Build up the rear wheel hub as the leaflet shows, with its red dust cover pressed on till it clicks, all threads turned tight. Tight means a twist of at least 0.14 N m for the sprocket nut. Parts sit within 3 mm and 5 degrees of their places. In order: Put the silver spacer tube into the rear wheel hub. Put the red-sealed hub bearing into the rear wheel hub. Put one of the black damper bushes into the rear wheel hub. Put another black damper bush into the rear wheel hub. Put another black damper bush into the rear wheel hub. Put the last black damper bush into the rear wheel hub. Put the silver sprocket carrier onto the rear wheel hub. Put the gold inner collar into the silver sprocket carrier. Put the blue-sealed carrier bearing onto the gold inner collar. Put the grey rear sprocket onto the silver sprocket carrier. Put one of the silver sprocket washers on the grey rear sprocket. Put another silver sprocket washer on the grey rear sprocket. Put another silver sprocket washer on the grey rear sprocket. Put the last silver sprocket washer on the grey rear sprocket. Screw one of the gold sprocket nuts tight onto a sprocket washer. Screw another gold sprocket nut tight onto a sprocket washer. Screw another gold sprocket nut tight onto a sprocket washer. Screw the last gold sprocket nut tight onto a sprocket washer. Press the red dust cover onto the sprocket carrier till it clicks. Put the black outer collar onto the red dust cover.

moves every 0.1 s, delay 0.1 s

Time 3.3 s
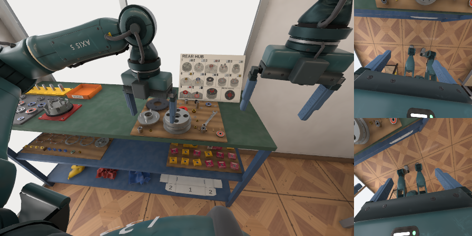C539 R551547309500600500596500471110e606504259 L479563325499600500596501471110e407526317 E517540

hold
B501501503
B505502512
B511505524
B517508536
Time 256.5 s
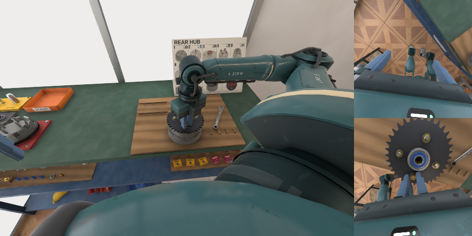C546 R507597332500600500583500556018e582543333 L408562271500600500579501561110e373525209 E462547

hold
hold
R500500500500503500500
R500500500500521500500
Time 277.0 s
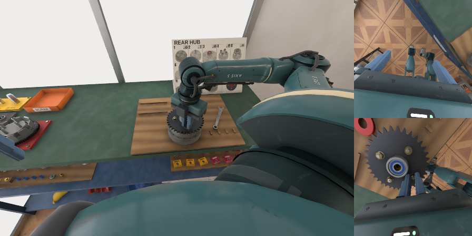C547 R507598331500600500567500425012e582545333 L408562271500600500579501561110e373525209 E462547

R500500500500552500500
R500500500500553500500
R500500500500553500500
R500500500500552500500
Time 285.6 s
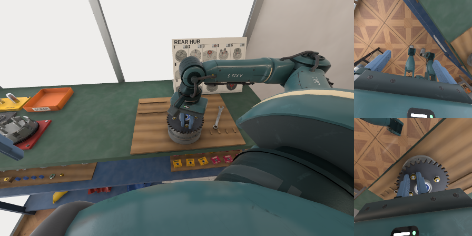C547 R507598331500600501407500536019e582545333 L408561271500600500579501561110e373525209 E462547

R500481513500478500540
R500481525500462500540e500492501
R500484534500452500537
R501487537500448500500
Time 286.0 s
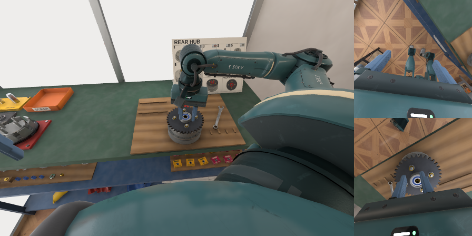C547 R507590339500600500400500499044e582543334 L408562271500600500579501561110e373525209 E462547

R501491539500446500500
R501494540501446500500
R501499541501446500500
R501504540501447500500
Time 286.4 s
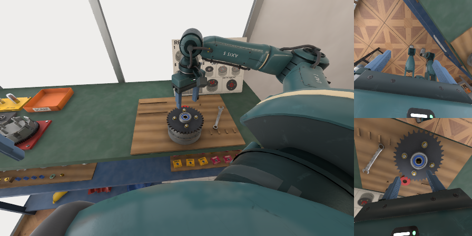C547 R508587355500600500429500429067e579543335 L408562271500600500579501561110e373525209 E462547

R501511538501447500500
R501517535501447500500e491501505
R500525530500447500500
R500530525501447500500
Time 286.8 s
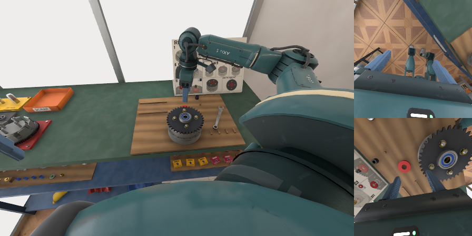C547 R509592371500600500498500400067e575545338 L408562271500600500579501561110e373525209 E462547

R501536517501446500500
R501537512501448500500
R500533506500457500500
R500529502500467500500
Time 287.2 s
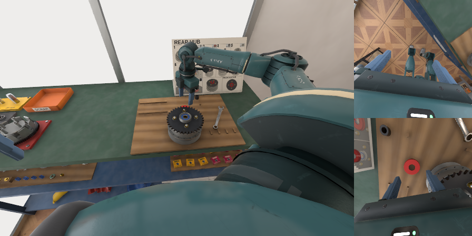C547 R509607377500600500566500425067e572549338 L408562271500600500579501561110e373525209 E462547

R500517500500481500500
R500506500
hold
hold
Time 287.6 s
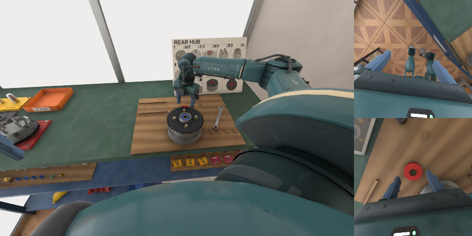C546 R509613378500600500582500443067e572550338 L408562271500600500579501561110e373525209 E462547

hold
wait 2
R501505500
R501511500
R501516500
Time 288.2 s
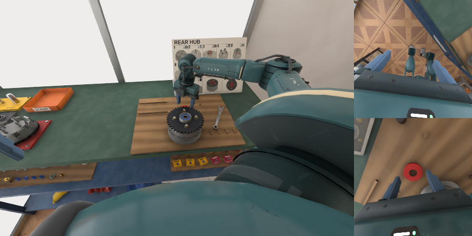C546 R509615378500600500582499442067e572551338 L408562271500600500579501561110e373525209 E462547

R500516500
R500511500
hold
R500501500
